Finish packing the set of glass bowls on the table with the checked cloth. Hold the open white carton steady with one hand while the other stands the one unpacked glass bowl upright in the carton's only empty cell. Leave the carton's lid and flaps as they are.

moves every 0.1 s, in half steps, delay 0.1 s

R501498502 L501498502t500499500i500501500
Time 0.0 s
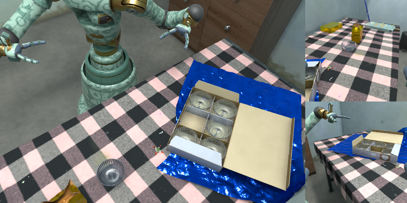C553 R418633392600507506506495400083t500451596i500549597e363662442 L527638416449515415415501552083t500550596i500451597e524669496

L503498486503496497500t500490500i500512500
L507500461509490490500t500488500i500512500
L511500443516484486500t500489500i500511500
L513498431521480482500t500492500i500510500
L512496428522478479500t500494500i500511500
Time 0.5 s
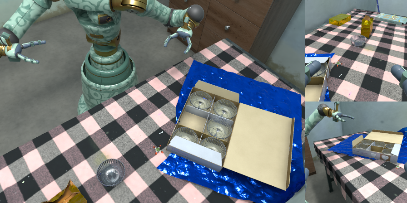C553 R418633392600507506506496400083t500451596i500549597e363662442 L529638404460529413410505543059t500536597i500465597e535662492

L513494429524480478500t500495500i500511500
L513494431524480478500t500495500i500511500
L513496431525480480500t500494500i500512500
L511498436525482480500t500493500i500512500
L511500443525482480500t500492500i500506500
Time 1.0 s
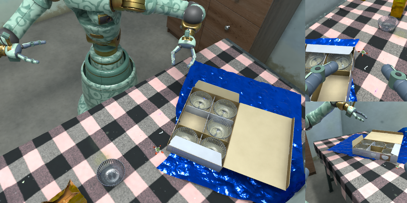C553 R418633392600507506506496400083t500450596i500549597e363662442 L533638386481552417406514530036t500528597i500480597e551647479

L509500448524482483500t500488500i500505500
L508502452520484484500t500496500i500505499
L506504459519488487500t500490497i500518493
L507506466517490487500t500495500i500501500
L503504480512492491500t500489497i500510496
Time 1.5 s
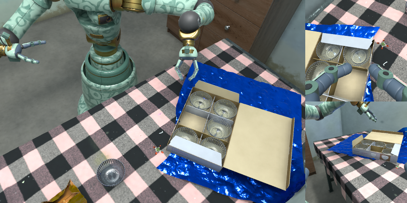C553 R418633392600507506506496400083t500451596i500549597e362662442 L536640372503570429405524520007t500513596i500495594e558631458

L502500493t500500501i500492503
Li500493502
L499498503500500500500
hold
R499504503 L499502503
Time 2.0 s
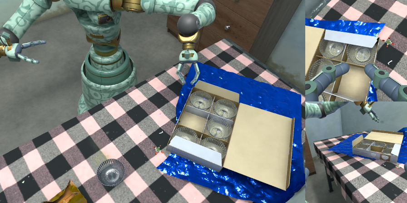C553 R418633392600507506506496400083t500451596i500549597e362662442 L536640371505572431405525519014t500513596i500488597e558630456

R498514501e505518496 L499512503e497522492
R498526501e506536493 L498526501e495548487
R498538501e504548492 L500538500502500499500e495562485
R499548503e502552495 L501546502e494568489
R499552503500500500500e504554499 L499552503e493570492
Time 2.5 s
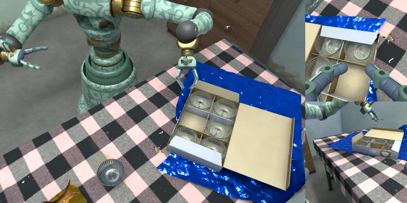C553 R418642392600507506506496400083t500450596i500549597e363672442 L536649371505572431405525519015t500513597i500487597e557643454

R501546502e503550497 L499546503e495562491
R501540502e501546496 L498540501e495556491
R499540503e501544496 L499538503e494556489
R498538501e498542494 L499536503e495552491
R499536503e498544494 L499536503e494552489
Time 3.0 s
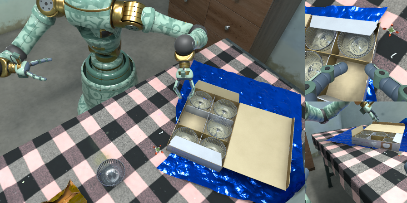C553 R418653391600507506506496400083t500450596i500549597e363682441 L536660371505572431405525519015t500513597i500487597e555657452

R499538503e498544494 L499538503e494556489
R499538503e500546494 L499538503e494556489
R499538503e500546494 L501538502e493556488
R499538503e498544494 L501536502e493556488
R499538503e496544495 L499536503e493558488
